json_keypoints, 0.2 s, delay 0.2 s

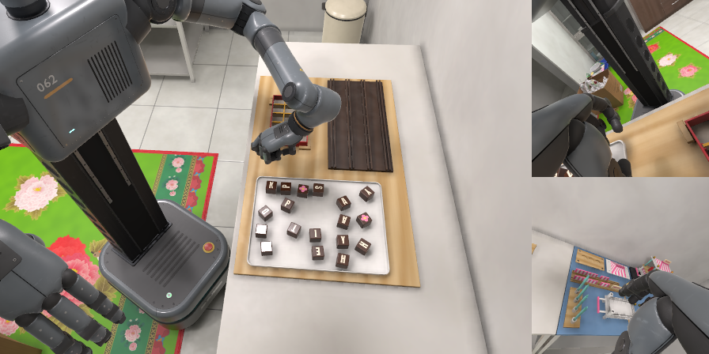R 461 -258 456, 1 -1 -100, 100 0 1, 96, tips 17 -13 122, 29 106 123, 6 107 125, -18 107 121. L 383 273 79, 0 1 -100, 73 69 0, 21, tips 17 -20 108, 26 -72 109, 6 -44 75, -13 -40 66. Camera 731 -229 890, -34 44 -83, 82 57 -3
{"right": {"points": [460.3, -256.6, 575.6, 403.2, -257.7, 455.2, 519.2, -257.4, 456.0], "thumb": [16.8, -12.7, 121.9], "index": [29.1, 106.0, 123.5], "middle": [5.6, 107.0, 124.6], "ring": [-18.0, 106.8, 121.1]}, "left": {"points": [383.4, 272.5, 198.5, 397.8, 287.4, 78.5, 367.8, 259.0, 78.5], "thumb": [17.3, -20.3, 107.8], "index": [26.3, -72.3, 108.9], "middle": [5.6, -43.8, 74.6], "ring": [-13.1, -40.3, 66.5]}}

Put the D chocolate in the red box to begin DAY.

{"right": {"points": [460.7, -258.3, 575.2, 403.3, -258.6, 454.9, 519.3, -258.8, 455.5]}, "left": {"points": [417.6, 188.2, 198.8, 437.5, 193.4, 78.7, 397.6, 182.5, 78.8], "thumb": [17.6, -20.7, 107.5], "index": [26.1, -72.6, 109.0], "middle": [5.6, -43.9, 74.7], "ring": [-13.1, -40.3, 66.6]}}
